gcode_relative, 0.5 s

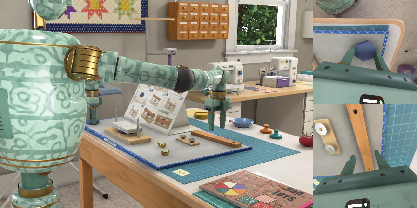R 570 -463 77, 1 0 -100, 96 -28 0, 56. L 486 165 33, 1 0 -100, 59 81 1, 55. Base. Camera -866 -1137 484, 81 55 -20, 57 -82 1

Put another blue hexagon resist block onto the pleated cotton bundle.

T2 G91 G1 X-11.9 Y-16.0 Z30.2 A-0.4 B-0.2 C2.5 S44.0
